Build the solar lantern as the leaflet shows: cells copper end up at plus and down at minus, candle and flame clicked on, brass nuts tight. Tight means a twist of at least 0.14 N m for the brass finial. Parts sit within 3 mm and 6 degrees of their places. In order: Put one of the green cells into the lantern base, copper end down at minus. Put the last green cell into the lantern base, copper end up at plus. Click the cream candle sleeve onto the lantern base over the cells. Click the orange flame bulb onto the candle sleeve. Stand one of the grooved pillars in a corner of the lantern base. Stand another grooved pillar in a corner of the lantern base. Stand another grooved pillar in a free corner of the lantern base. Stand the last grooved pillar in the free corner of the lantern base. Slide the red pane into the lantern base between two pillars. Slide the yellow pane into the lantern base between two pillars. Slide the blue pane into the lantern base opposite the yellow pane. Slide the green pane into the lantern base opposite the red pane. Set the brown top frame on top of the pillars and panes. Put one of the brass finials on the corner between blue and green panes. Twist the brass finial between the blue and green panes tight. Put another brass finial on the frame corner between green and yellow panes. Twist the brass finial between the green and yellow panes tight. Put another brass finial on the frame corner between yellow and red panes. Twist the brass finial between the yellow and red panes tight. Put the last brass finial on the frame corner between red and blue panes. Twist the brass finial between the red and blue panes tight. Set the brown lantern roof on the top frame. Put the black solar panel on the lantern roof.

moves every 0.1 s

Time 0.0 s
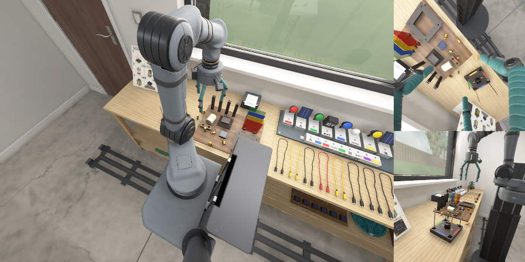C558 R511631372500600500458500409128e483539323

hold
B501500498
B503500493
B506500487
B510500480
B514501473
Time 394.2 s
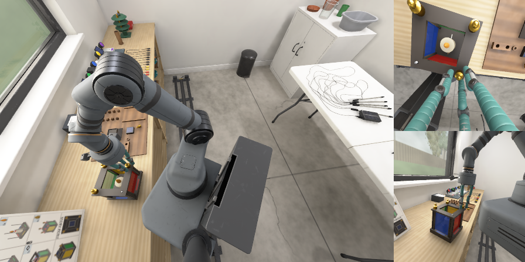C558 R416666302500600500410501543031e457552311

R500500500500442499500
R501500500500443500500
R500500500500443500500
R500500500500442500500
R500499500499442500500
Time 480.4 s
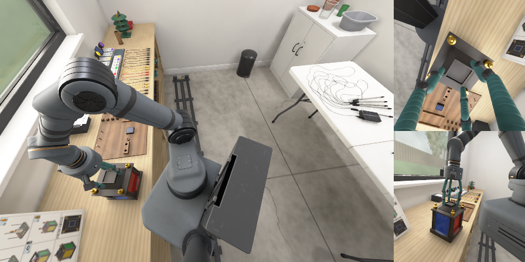C558 R400661289500600500473500404078e444551305

R500484500
R500473500
R500465502500499499494
R498467511501493499500
R496475523501486500500
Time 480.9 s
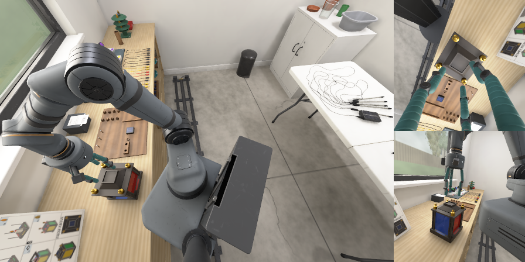C558 R400646292500600500481500402072e449546309

R493484539500480500500
R490491552500476499500
R489499558500474499500
R489505559500474500500
R490509559500474500500
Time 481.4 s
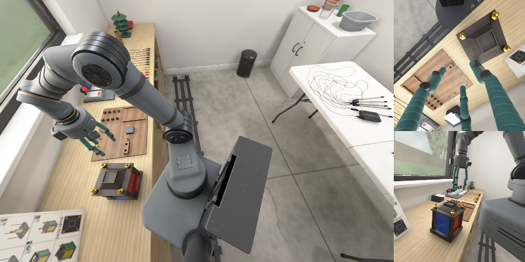C558 R394644321501600499526499403072e449546319

R490512558501473500500
R490517557501473501500
R489521555501474501500
R490526553501474501500e484522527
R491530551501474501500e484526528
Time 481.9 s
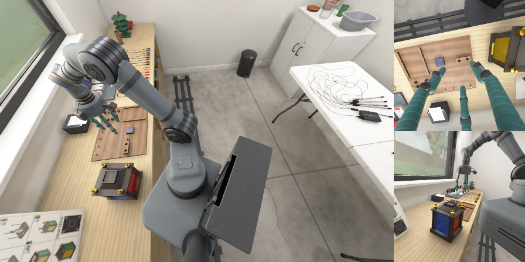C558 R389655351501600499569499428072e440555334

R491535548501474501500
R491540544501474501500
R492546536501473501500
R494550530501474501500
R495549521501476501500
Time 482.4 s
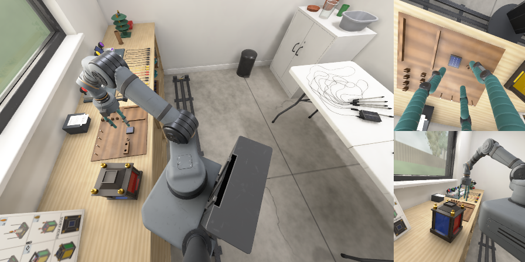C558 R386679372501600499595499468072e430571348

R496544512501480501500
R497533505501485501500
R499521500500490501500
R499510499500495501500
R499504500
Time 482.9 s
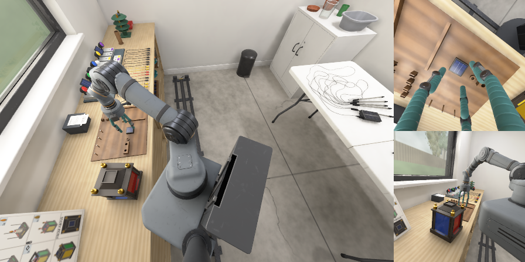C558 R385692374500600499599500489072e426582352

hold
hold
hold
R500505500
R500511500501499500500
R499518500
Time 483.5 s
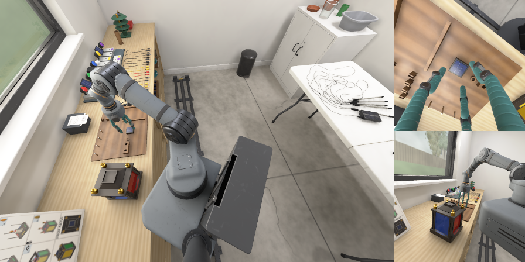C558 R385694374500600500599500489072e425583352

R499521499
R499518500
R499512500
R500506500
hold
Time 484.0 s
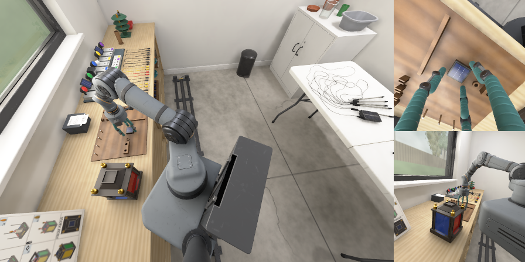C558 R384702374500600500599500489072e423589353

hold
hold
R500500500500500500460
R500500500500500500460
R500500500500500500460
R500500500500500500460
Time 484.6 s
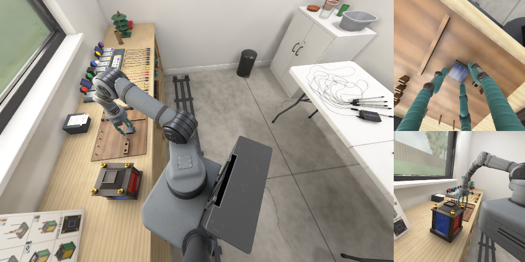C558 R384702374500600500599500489058e423589353

R500500500500500500460
R500500500500500500490
R500500500500500500490
R500500500500500500490
hold
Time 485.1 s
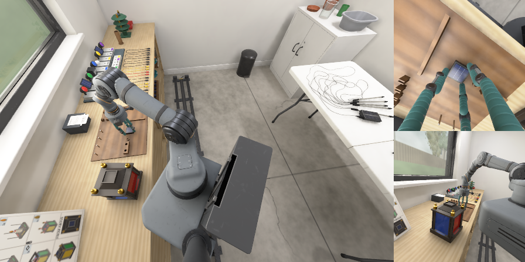C558 R384702374500600500599500489056e423589353

hold
hold
hold
R500493500
R500484499500501500500e507491497
R502472492500508500500
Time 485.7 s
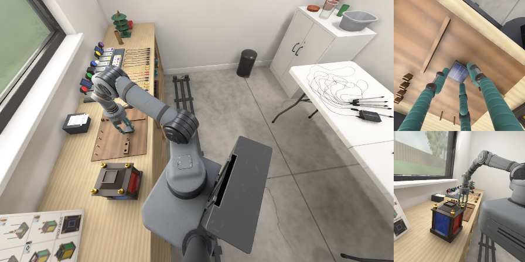C558 R384697373500600500599500487056e424587353

R504464482500516500500
R506460469500523500500
R507460458499527499500
R508462452499529499500
R509464450499530499500
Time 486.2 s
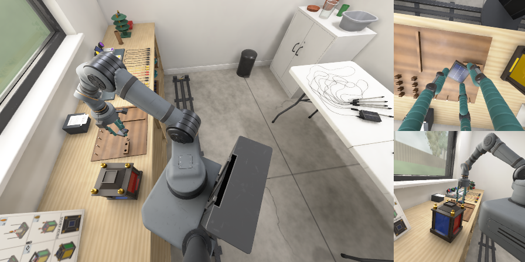C558 R387678356499600501585501448056e432568340

R510466448499529499500
R510468447499529499500
R510469446499529499500
R510471445499530499500
R510472444499530500500
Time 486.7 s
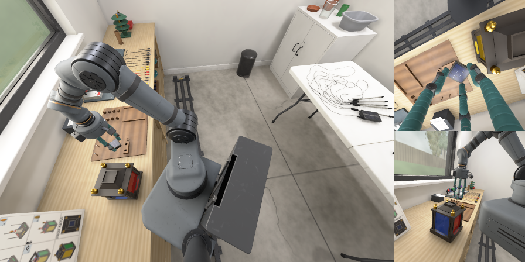C558 R393659324499600501539501408056e442553324

R510474444499529500500
R510476443499529499500
R510479443499529499500e511494477
R509486446499527499500
R508493453499523500500
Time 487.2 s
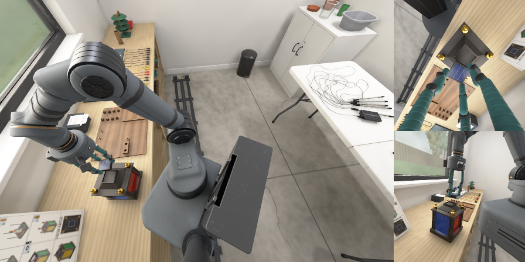C558 R399648295500600501488501401056e449547311

R505501469499516500500
R503507485499510500500
R501507495499505500500
R500503499
R500501499
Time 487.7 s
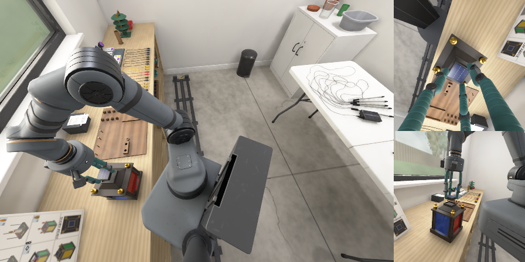C558 R400650288500600500475500403056e449547307

R500501499500500500500
hold
hold
hold
R500505500500501500500
R500511499500502499500
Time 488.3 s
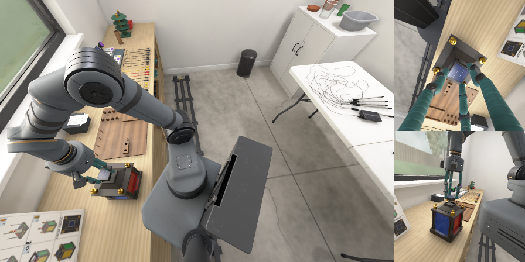C558 R400650288500600500474500403056e448548307

R500514499
R500513500
R501511500
R500508500
R500506500
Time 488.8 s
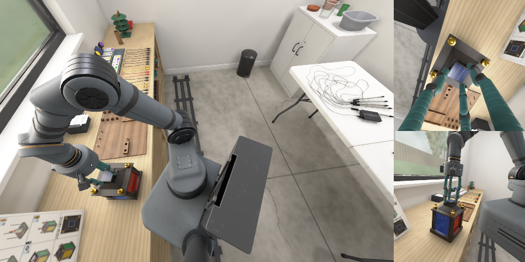C558 R400656288500600499473500404056e445550306

hold
hold
R500499500
R500494500
R500493500501500500500
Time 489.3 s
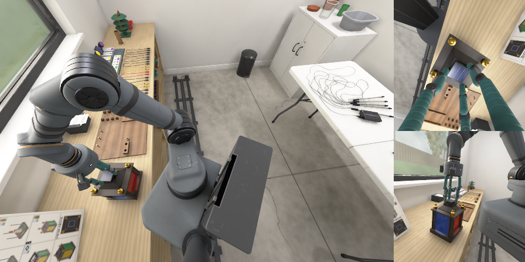C558 R401655288501600500473500404056e446549306

hold
R500499500
hold
hold
hold
hold
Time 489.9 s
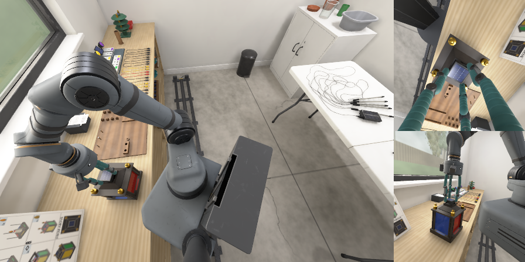C558 R400655288501600501473501404056e446549306

R499501500500501501500
R499502500501501501500
hold
R500501500
R500503500
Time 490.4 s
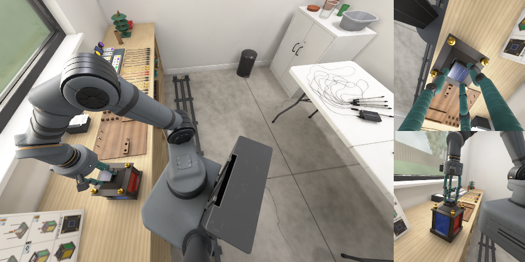C558 R400655288500600501472501404056e446549306

R500505501
R499506500
R499506500
hold
hold
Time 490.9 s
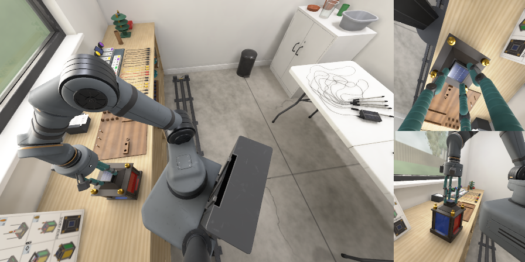C558 R400657288500600500472500404056e445550306

R500501500
R500496500
R500495500
hold
hold
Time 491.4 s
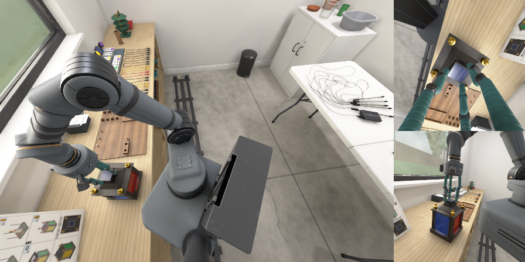C558 R400655288500600501472501404056e446549306

hold
hold
R500500499
hold
R499499499
R500500499
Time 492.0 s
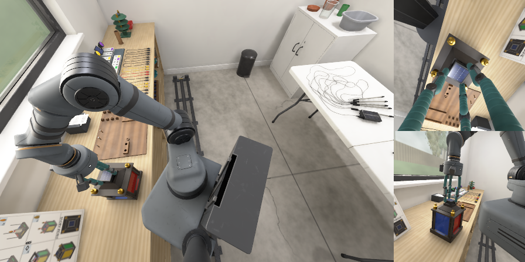C558 R400655288500600501472501404056e446549306

R500503500
R500505500
R500506500
R500506500
hold
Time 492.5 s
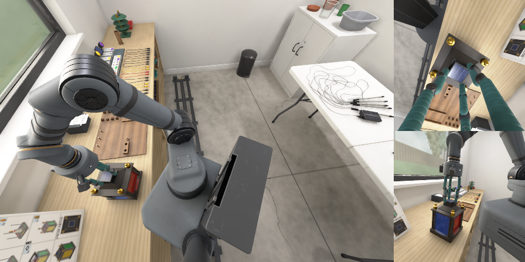C558 R400656288500600501472501404056e445550305

R500506500
hold
hold
R500501500
R500497500
R500495500
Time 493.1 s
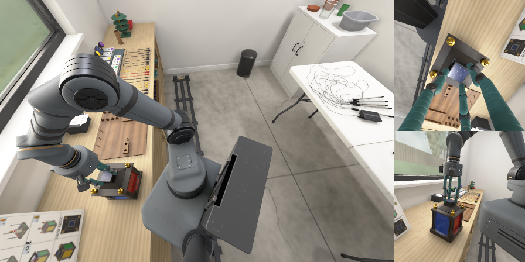C558 R400656288500600501472501404056e446549305

hold
hold
hold
hold
hold
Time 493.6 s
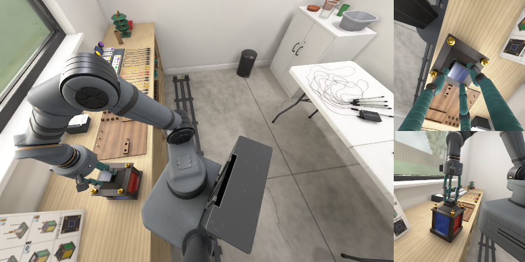C558 R400655288500600501472501404056e446549305

R501500501
R501500502
hold
hold
R500502500
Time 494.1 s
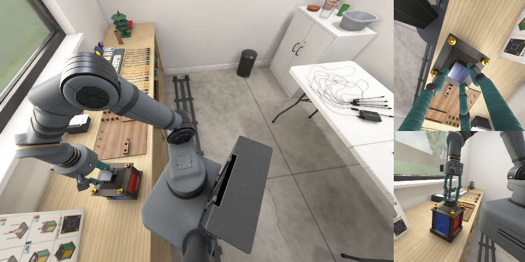C558 R400655288500600501472501404056e446549306

R500505500
R500507500
R500506500
R500505500
hold
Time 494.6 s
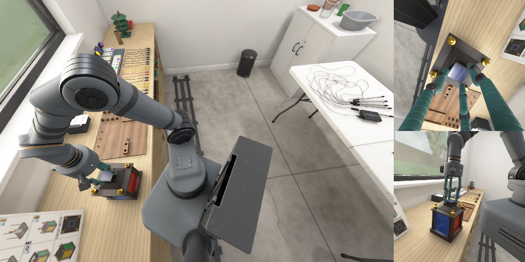C558 R400657288500600501472500404056e445550306

hold
R499499500
R499492499
R499490499
hold
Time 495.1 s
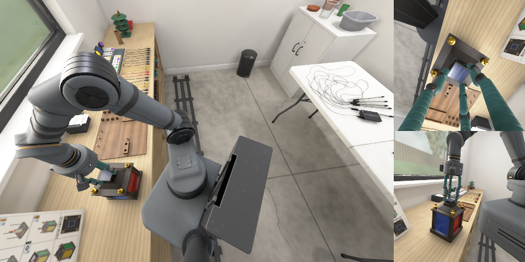C558 R400655288500600501472501404056e446549306

hold
hold
hold
hold
hold
R500501500499498499500
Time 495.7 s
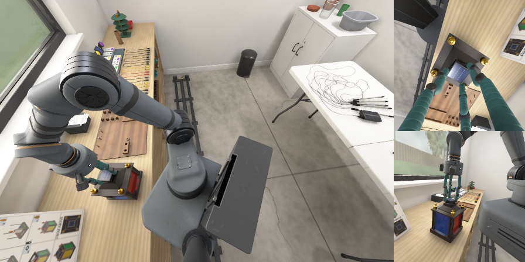C558 R400655288500600501472501404056e446549306

R499502500499496499500
hold
hold
R500502500
R500505500
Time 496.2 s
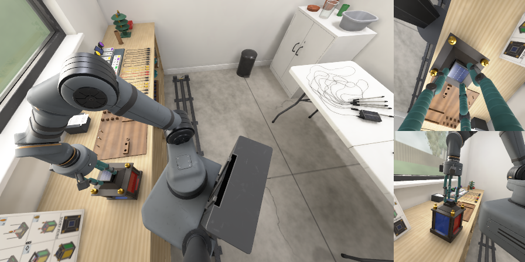C558 R400656288501600501475501403056e445549306

R500507500
R500506500
hold
R500506501
hold
hold
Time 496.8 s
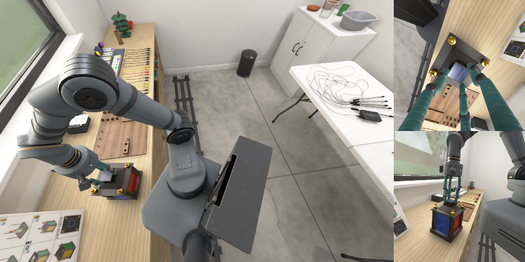C558 R399656288499600501475501403056e445549306

R500501500
R500496500
R500495500499500499500
hold
hold
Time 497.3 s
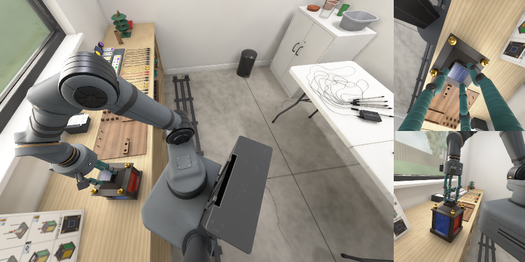C558 R400655288501600500475500403056e445549306

hold
R500500501
R500500502
hold
hold
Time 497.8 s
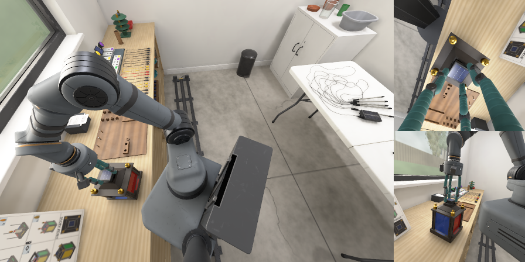C558 R400655288501600500475500403056e445549306

R500503500
R500505500
R500506499
R500506499e501504499
hold
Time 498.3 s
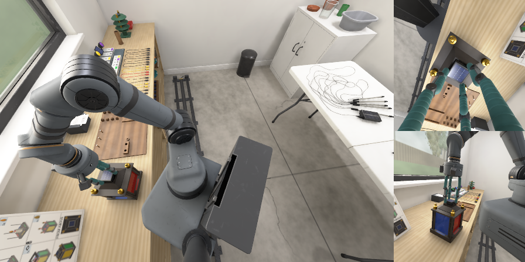C558 R399657288500600501475501403056e445550306

R500506500
hold
hold
R500501500
R500496500
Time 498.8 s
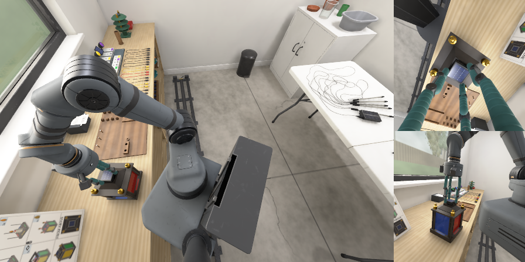C558 R400657288500600500475501403056e446550306

R500495500
hold
hold
hold
hold
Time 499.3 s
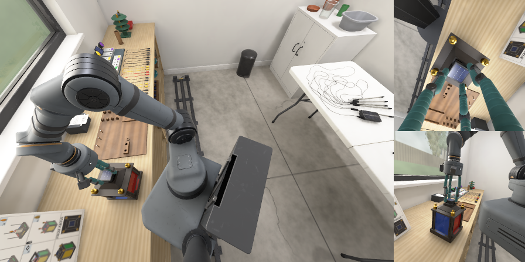C558 R400655288501600500475500403056e446550306

hold
R501500499
R502500499
hold
R501500500
R501502500
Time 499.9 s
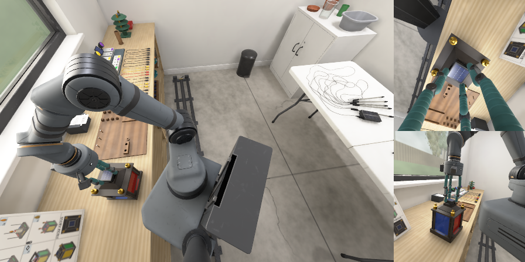C558 R401656288501600500475500403056e446550306

R500505500
R500507500
R500506500
R501504500
hold
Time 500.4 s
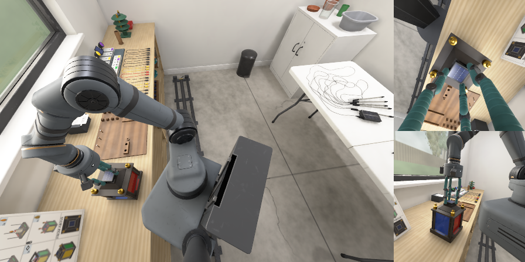C558 R401658288501600500475500403056e445551306

R500500500
hold
hold
R500501500
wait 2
R500502500500500500510
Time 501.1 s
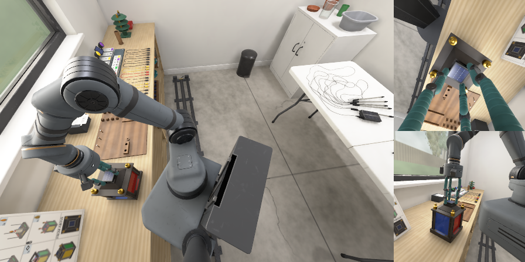C558 R401658288501600500475501403056e445551306

hold
hold
hold
hold
hold
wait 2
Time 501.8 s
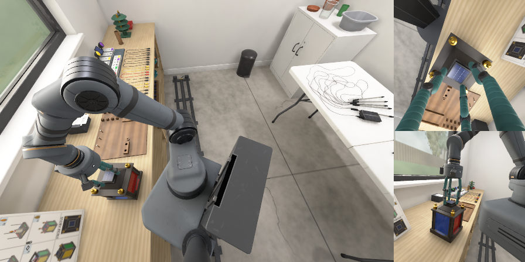C558 R401659288501600500475500403066e445551305

R500494500
R500487500
R500477500
R500469500
R500463500
